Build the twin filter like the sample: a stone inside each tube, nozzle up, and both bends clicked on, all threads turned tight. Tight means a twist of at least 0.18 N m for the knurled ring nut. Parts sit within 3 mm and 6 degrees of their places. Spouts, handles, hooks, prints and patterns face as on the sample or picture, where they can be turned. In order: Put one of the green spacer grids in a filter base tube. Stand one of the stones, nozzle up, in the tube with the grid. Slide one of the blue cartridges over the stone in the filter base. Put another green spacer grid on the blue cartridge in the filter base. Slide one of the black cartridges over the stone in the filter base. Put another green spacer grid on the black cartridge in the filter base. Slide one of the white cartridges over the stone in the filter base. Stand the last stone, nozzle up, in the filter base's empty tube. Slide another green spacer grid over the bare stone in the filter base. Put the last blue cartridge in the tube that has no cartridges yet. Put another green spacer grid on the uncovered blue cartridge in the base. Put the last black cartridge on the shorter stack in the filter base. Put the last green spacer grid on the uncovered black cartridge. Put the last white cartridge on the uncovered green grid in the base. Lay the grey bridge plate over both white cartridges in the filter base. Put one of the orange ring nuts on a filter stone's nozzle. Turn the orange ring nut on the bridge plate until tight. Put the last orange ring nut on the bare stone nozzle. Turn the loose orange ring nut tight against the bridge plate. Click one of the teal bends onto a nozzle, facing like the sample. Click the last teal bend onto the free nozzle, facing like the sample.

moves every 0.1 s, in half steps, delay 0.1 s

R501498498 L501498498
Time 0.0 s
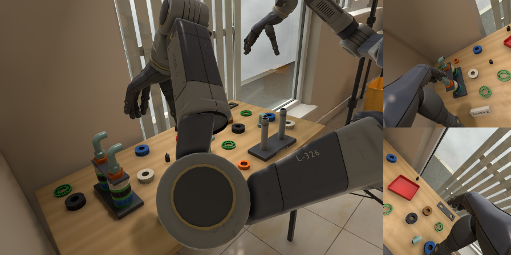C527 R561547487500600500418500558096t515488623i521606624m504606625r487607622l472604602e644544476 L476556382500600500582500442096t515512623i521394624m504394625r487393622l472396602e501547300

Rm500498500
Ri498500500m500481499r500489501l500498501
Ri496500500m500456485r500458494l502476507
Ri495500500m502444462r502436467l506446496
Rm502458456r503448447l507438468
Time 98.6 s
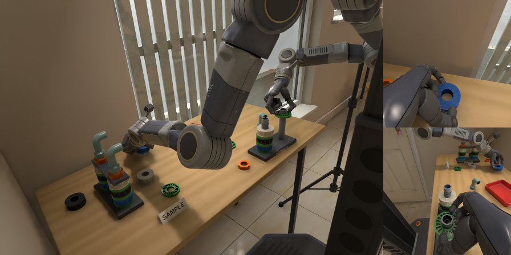C527 R577600458522580444407500464029t515517610i515578611m506545563r490543556l478542551e661554472 L441622460521580556593500464031t516485613i516422614m506456563r490459557l479459551e502568361

R501564498 L568460499500528500500r500498499
R501568498 L579464500500534500500e508496471
R503566499 L586468499500536500500e506494472
R501560498 L590470498500538500500
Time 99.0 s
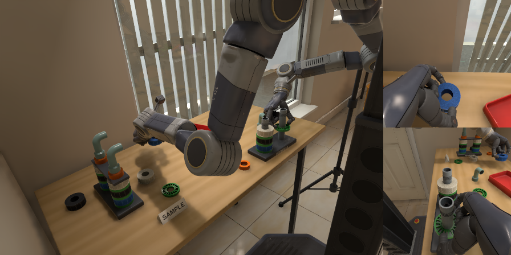C527 R577615458522580443407500464029t515517610i515578611m506545563r490543556l478542551e658557470 L456614460533580550584500445032t515485613i516422613m506455563r490457556l479459551e506568356

R501554498t501506499i501493498 L591468501501538498500
R502536501t500502500i500498500 L590468500499538497500
R502518501t500499501i500501501 L590468498498538499500
Rt500498504i500502504 L590470498500538500500e489490486
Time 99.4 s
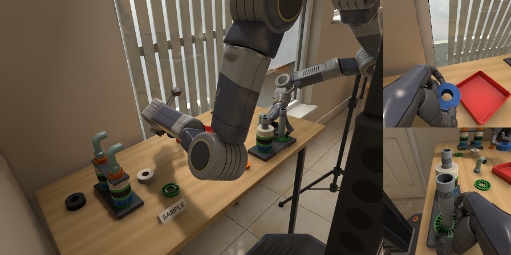C527 R577625458522580443407500464030t516517610i515578611m506545563r490543556l478542551e655560469 L477608459546580538565500424032t515485613i516422613m506455563r490457556l479459551e508568351

Rt499496506i500504506 L590470500501538498500e483488490
R500494504t498496508i499504508 L590468500501538498500e482490496
R498484510t498495507i500505507m500499505r500498504l501498503 L591468501500538500500e481492503
R496468518t499494504i500505504m500498507r500499504l500499503 L591470501500536500500e479494508
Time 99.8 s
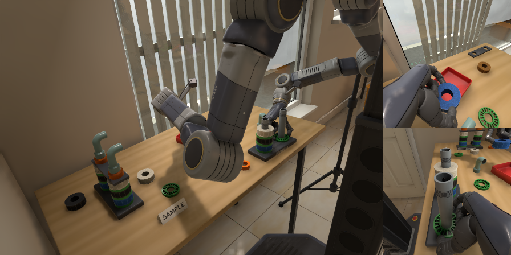C527 R577624459522580444407500464036t515512618i515583618m506545563r490543556l478542551e655560469 L497601459555580524540500408032t515485613i516422613m506455563r490457556l479459551e505566349

R499456528i500503501m500498508r500498507l500499504 L591470501501536498500
R508446536t501498499m500500506l500499502 L590468500501536498500t501491498i501510496
R518440543m500501504r500500504l501498504 L591468501500538500500
R536444547m500501503r500500502 L591468501500538500500
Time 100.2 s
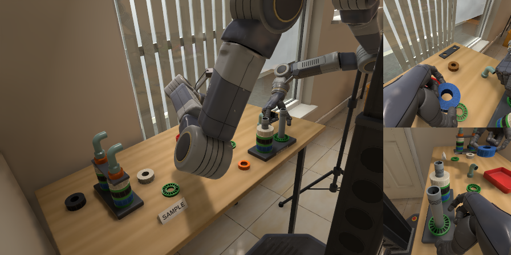C527 R577616465522580444407500464042t515508620i515586621m506542571r490540562l478540555e656558473 L515595459559580510517500401032t515485613i516422613m506455563r490457556l479459551e501565352

R552456551t500499500r500500502l501499503 L591468501500536500500
R564472557r500500502 L592472499500536500500
R569486557l500500501e524470511 L592476499501536498500
R564494552r500500501 L593482502501536498500
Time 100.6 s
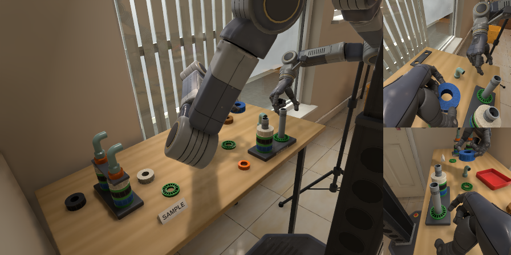C527 R590606478522580444407500464043t515507620i515587620m506543574r490540565l479539559e661552475 L538588459559580490484500401032t516486612i515423612m506455563r490457556l479459551e495564361

R552498545 L593490502500536500500e480494570
R536500531 L596494501500536500500e485492574
R525500518 L597498499501536498500e494494578
R512498507 L590502498501534498500
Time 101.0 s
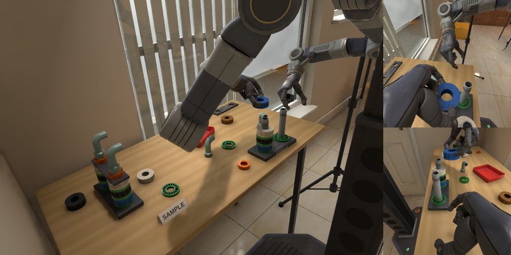C527 R599605487521580444407500465043t515507620i515587620m506543574r490540566l478539559e665547476 L556586459555580476460499408032t516486612i515423612m506455563r490457556l479459551e491563376

L582504497500530500500
L564508498502522501500
L545512498503516499500
L523512497501508498500
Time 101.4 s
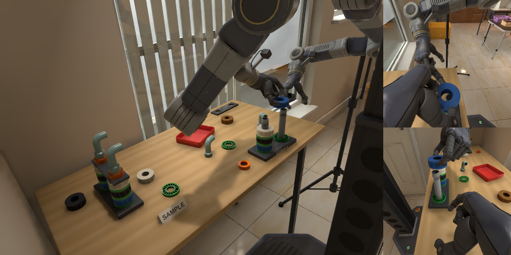C527 R601605488522580444407500464043t515507620i515587620m506543574r490540566l478539559e665547477 L575588459547580463439500421032t516486612i515423612m506455563r490457556l479459551e492561392

L508510497
L502504496500500500500
hold
hold
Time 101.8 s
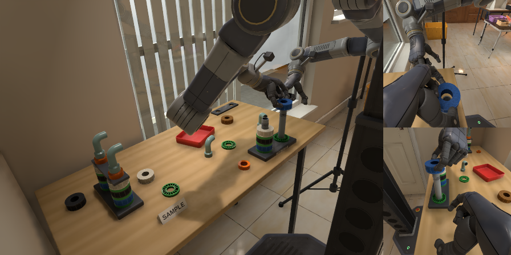C527 R601605488522580444407500464043t515507620i515587620m506543574r490540566l478539559e665547477 L577589458546580462437500422032t516486612i515423612m506455563r490457556l479459551e494562394

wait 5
L500500496499500502500
L500502496498500504500
L500506496496500505500
L500508496496500505500
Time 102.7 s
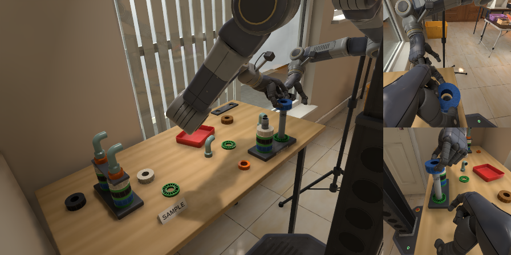C527 R601605488522580444407500464043t515507620i515587620m506543574r490540566l478539559e665547477 L577590458545580462437498422032t516486612i515423612m506455563r490457556l479459551e493561395

L502510496498500504500
L502512496499500502500
L499510497
L499506497
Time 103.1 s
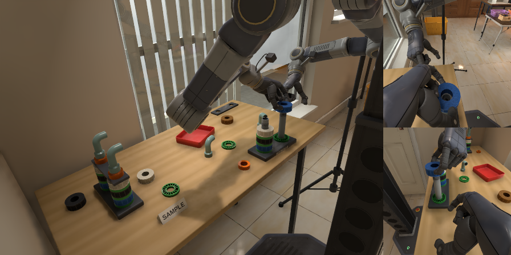C527 R601605488522580444407500464043t515507620i515587620m506543574r490540566l478539559e665547477 L577592458543581460437495422032t516486612i515423612m506455563r490457556l479459551e494561396

hold
hold
hold
L499504497
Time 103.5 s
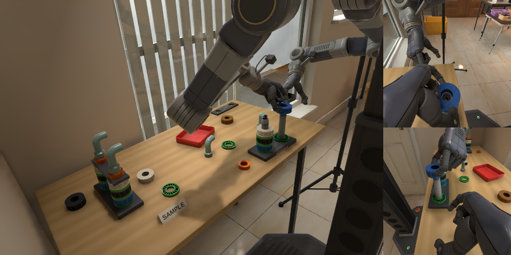C527 R601605488522580444407500464043t515507620i515587620m506543574r490540566l478539559e665547477 L577593458543581460437495422032t516486612i515423612m506455563r490457556l479459551e494561395

L499512497
L499526497
L499538497e506504496
L501552498e509506495
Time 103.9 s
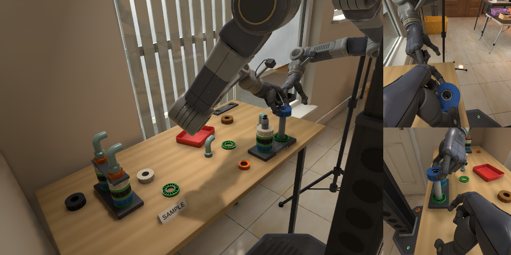C527 R601605488522580444407500464043t515507620i515587620m506543574r490540566l478539559e665547477 L577597458543581460437495422032t516486612i515422612m506455563r490457556l479459551e495562394

L499560497
L500564496
L499562497
L499556497
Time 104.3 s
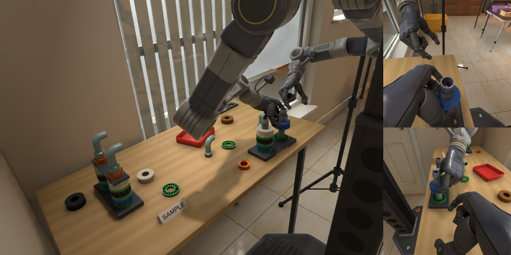C527 R601605488522580444407500464043t515507620i515587620m506543574r490540566l478539559e665547477 L577611458543580459437495422032t516486612i515422612m506455563r490457556l479459551e498565392

L499548497t500493499i501507498
L499532497t500498500i500502500
L501516498t500501501i500499501
L501506498t500502503i500498504
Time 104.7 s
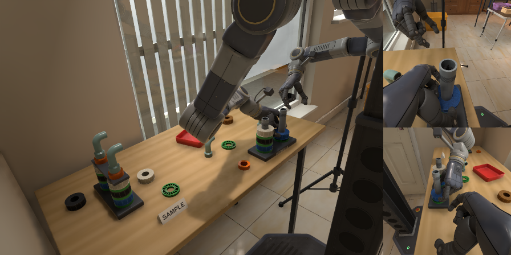C527 R601605488522580444407500464043t515507620i515587620m506543574r490540566l478539559e665547477 L577620458543580460437495422033t516486613i515422612m506455563r490457556l479459551e501567392

L499498497t500503506i500497506
L495490502t500504507i500497507
L490482507t500502504i500497505m500501502r500501502l500501502
L480470515500498500500t500502501i500497502m500501506r500502504l500501503e481486513
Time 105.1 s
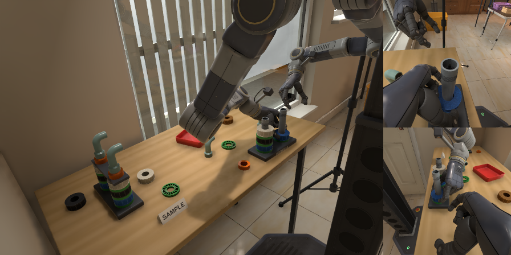C527 R601605488522580444407500464043t515507620i515587620m506543574r490540566l478539559e665547477 L576619458543581460437495422039t515491619i515417619m506455563r490457556l478459551e501567392

L467462525500494500500t500502500r500503505
L451462533500488500500i500498500m500500506r500501506l501501505
L438466541501482498500i500498500m500500506
R490498493 L429474547503474499500r500500504l500500503
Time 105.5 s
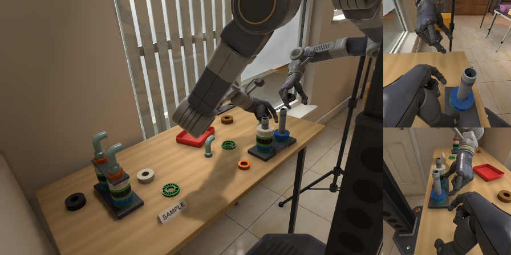C527 R601605488522580444407500464043t515507620i515587620m506543574r490540566l478539559e665547477 L568612465546581463443495418042t516493620i515415620m506456570r490460562l479460556e497564393

R475498487500502500500 L422484548502468501500l500500502e481492487
R454500480500504500500 L416490551500464500500r500500502e483492488
R435500474500504500500 L416492551501464498500e487494490
R416498467500504500500 L417492549503464499500r500500501l500501501e489496491
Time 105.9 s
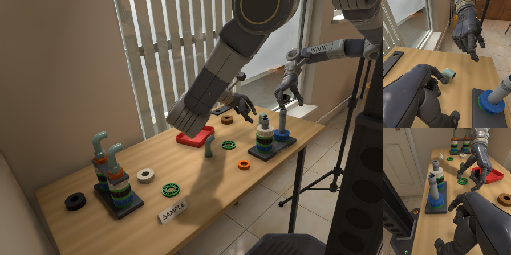C527 R593605485521580443406500466043t515507620i515587620m506543574r490540566l478539559e663548477 L550609477554580476465496406043t516493620i515414620m506457574r490460565l479460559e494562391

R407498463502506501500 L416490546502464501500e491496491
R404500460502508501500 L412490536502464501500e491496485
R402504459500508500500 L412490522502464501500e493500475
R403508462499506502500 L409492508502464501500e496504463
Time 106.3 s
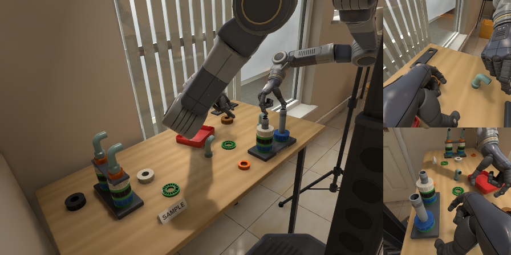C527 R572605477518580442405501470043t515507620i515587620m506543574r490540566l478539559e655554480 L531607488559581493492497400043t516493620i515414620m506457574r490460566l478461559e491561388

R405514462502506501500 L407492494502464501500e500506456
R405522462502508501500 L405490487502464501500e503506453
R405528462501508503500 L405490482502464501500e506506457
R407530463502508501500 L403490481502464501500e506506461
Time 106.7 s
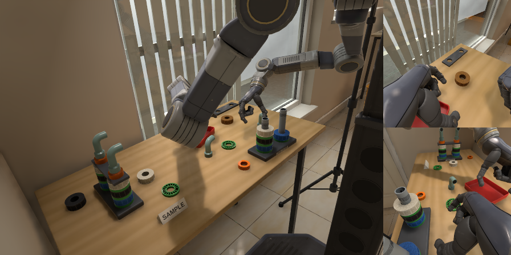C527 R551610469516580442403500475043t515507620i515587620m506543574r490540566l478539559e642559484 L510605487558581511520498402043t516493620i515414620m506457574r490460566l478461559e491563379

R411530465500508500500 L405492482502466501500e506504467
R420528469501506503500 L417492485502470501500e504502476
R433524473501506503500 L431494487502474501500e503500484
R453518482 L452494490502480501500
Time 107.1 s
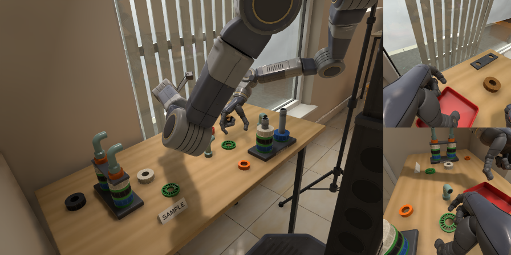C527 R531616462513580441402500479043t515507620i515587620m506543574r490540566l478539559e626563486 L490603484553581526544500410043t516493620i515414620m506457574r490460566l478461559e493564372

R472510490502504501500 L471496492500488500500
R486504496 L488496497499494502500
R498500499 L498498499
hold
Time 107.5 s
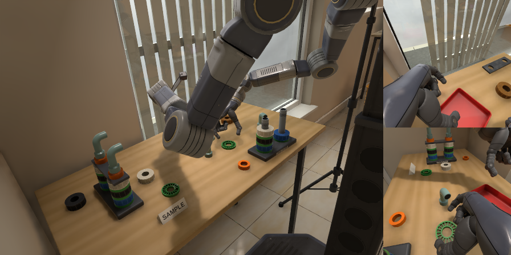C527 R525618460512580441402500481043t515507620i515587620m506543574r490540566l478539559e620564486 L484603483551581530551500414043t516493620i515414620m506457574r490460566l478461559e493564370

hold
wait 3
L504498500
hold
hold
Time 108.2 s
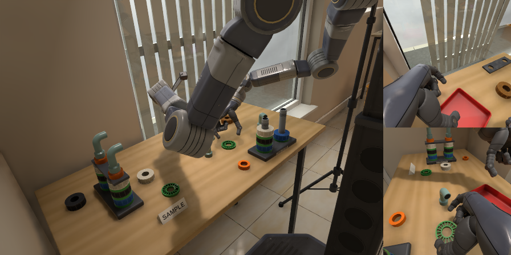C527 R525618460511580441402500481043t515507620i515587620m506543574r490540566l478539559e620564486 L484603484550581530551500414043t516493620i515414620m506457574r490460566l478461559e493564370

hold
R501512498
R500528500500502500500
R501540498
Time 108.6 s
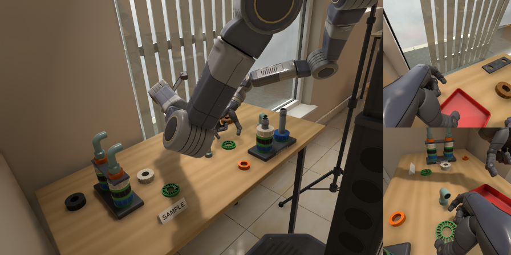C527 R525619460511580441402500481043t515507620i515587620m506543574r490540566l478539559e620564486 L484603484550581530551500414043t516493620i515414620m506457574r490460566l478461559e494564370

R503544499
R503532499
R502518501t500502497i500496494
R502514501t500505492i500495492
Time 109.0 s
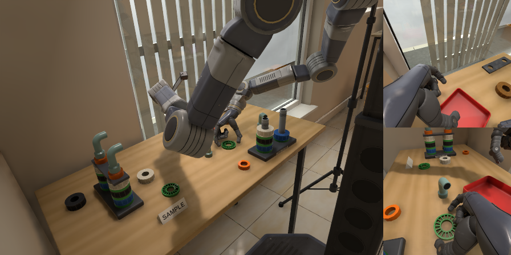C527 R525627460511580441402500482043t515507620i515587620m506543574r490540566l478539559e618566483 L484603484550581530551500414043t516493620i515414620m506457574r490460566l478461559e494564370

R501514498t500505492i500496492
R501510498t499505493i501496493
Rt500505494i501496495e499498506 L500500500
Rt499503500i500498500
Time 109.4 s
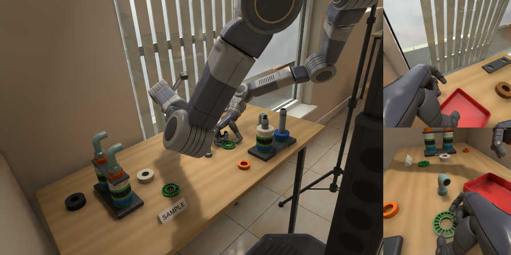C527 R525630460511580441402500482036t516511612i515581612m506543574r490540566l478539559e617566482 L484603484550581530551500414043t516493620i515414620m506457574r490460566l478461559e494564370

Rt499505501i500496501m500500498r500500498l501501499
Rt500507501i501493500m500500497r500500497l501501497
Ri501492499m500500497
Rt500507499i501493498m500500497r500500497
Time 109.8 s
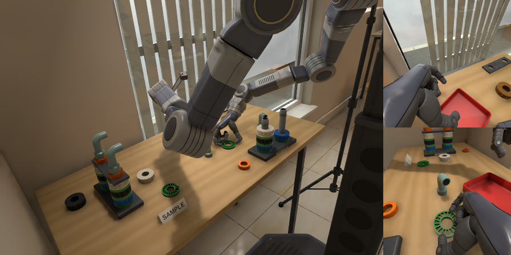C527 R525630460511580441402500482032t516514610i516579611m506543573r490540564l479539558e617566483 L484603484550581530551500414043t516493620i515414620m506457574r490460566l478461559e493564370

Rm500500497r500500497l500500498
Rm500500497l500500498
Rm500500497r500500497l500501498
Rm500500497l500501498
R503498499
R503494499m500500497r500501497l500501498
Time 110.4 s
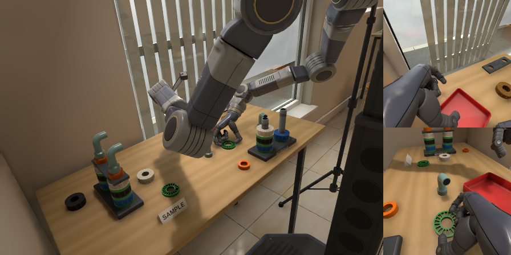C527 R525630460511580441402500482031t516515610i516578610m506544566r490540559l478541553e617566483 L484603484550581530551500414043t516493620i515414620m506457574r490460566l478461559e493564370

R505482498
R509470500500498500500
R521456498500494500500m500501498r500501499l500501499
R535442496500488500500
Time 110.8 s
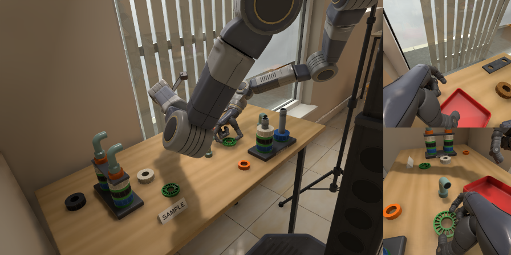C527 R526627460511580441402500482031t516515610i516578610m506544564r490541557l478541552e619566484 L484603484550581530551500414043t516493620i515414620m506457574r490460566l478461559e493564370

R552432497500484500500e538482517
R564428498500480500500t501507499m500501500r499501499e543478521
R570424496498476499500e541476520
R572424495498474499500e539474520
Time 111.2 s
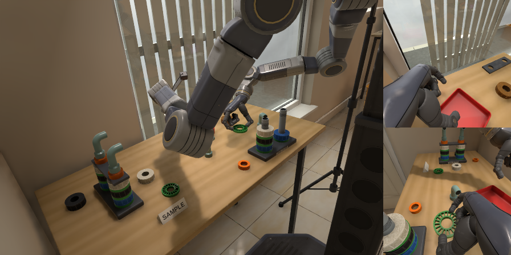C527 R539611460519580444405500468032t516515610i516578610m506545563r490542556l478542551e628562486 L484603484550581530551500414043t516493620i515414620m506457574r490460566l478461559e493564370

R574424496498474499500e539472520
R574426496498474499500e538472519
R576434496498476499500e537472514
R579446495498476499500
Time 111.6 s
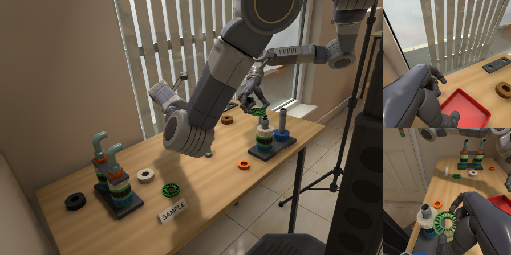C527 R556594459529580448413500451032t516515610i516578610m506545563r489543556l478542551e637556490 L484603484550581530551500414043t516493620i515414620m506457574r490460566l478461559e493564370

R577468495498476499500
R572488495500478500500
R561506496500484500500
R543516497498488499500
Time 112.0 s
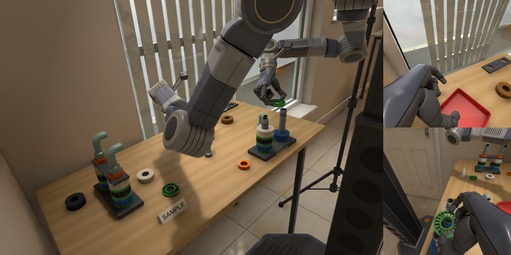C527 R572589458537580453422500438032t516515610i516578610m506545563r489543556l478542551e647552489 L484603484550581530551500414043t516493620i515414620m506457574r490460566l478461559e493564370

R523516497
R510512498
R503508499
hold
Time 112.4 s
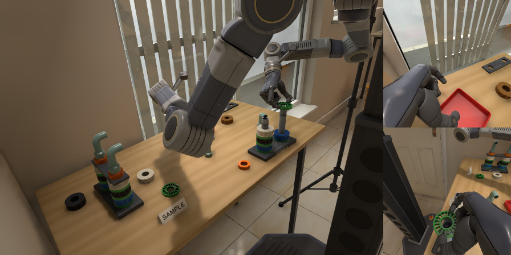C527 R577592458539580454424499435032t516515610i516578610m506545563r489543556l478542551e650551487 L484603484550581530551500414043t516493620i515414620m506457574r490460566l478461559e493564370

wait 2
R501500498
R501502498
R501504498
R501506498
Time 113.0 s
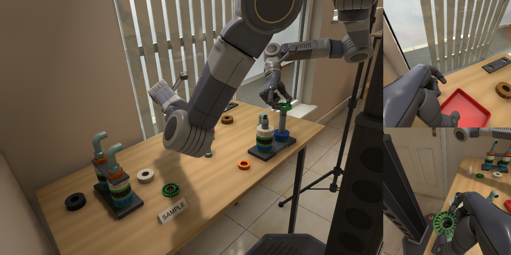C527 R577593458539580454424500435032t516515610i516578610m506545563r489543556l478542551e650552487 L484603484550581530551500414043t516493620i515414620m506457574r490460566l478461559e493564370

R501510498
R501512498
R501510498
R501506498
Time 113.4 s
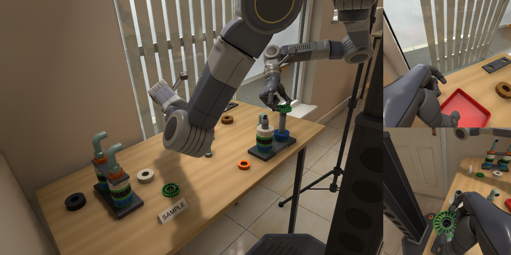C527 R577595458539580454424499435032t516515610i516578610m506545563r489543556l478542551e650552487 L484603484550581530551500414043t516493620i515414620m506457574r490460566l478461559e493564370

hold
R501500498
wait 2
R501506498 L495492491500498500500
R501514498 L487484481500494500500
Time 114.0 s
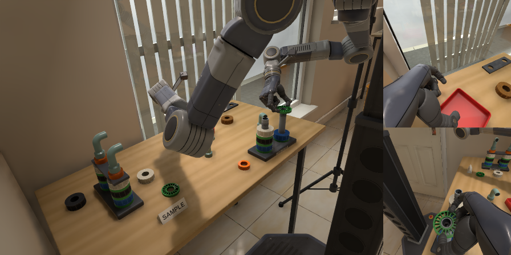C527 R577596458539580454424500435032t516515610i516578610m506545563r489543556l478542551e650552487 L484603484550581530551500414043t516493620i515414620m506457574r490460566l478461559e493564370

R501528498 L474472469500490500500
R501542498 L466460459501488498500
R501554498e491510496 L455450447501484498500e505498463
R501562498e488510497 L448444440500482500500e503496460
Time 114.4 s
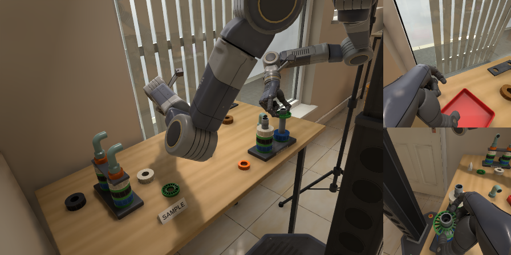C527 R577602458539580454424499435032t516515610i516578610m506545563r489543556l478542551e649554485 L478597478548581534557500418043t516493620i515414620m506457574r490460566l478461559e495565366

R501562498 L445442436500482500500e504494462
R501554498t501505499i501495498 L445442436500480500500e502492466
R502536501t500502500i500498500 L445440436500480500500
R503518499t500499501i500501501 L445440436500480500500
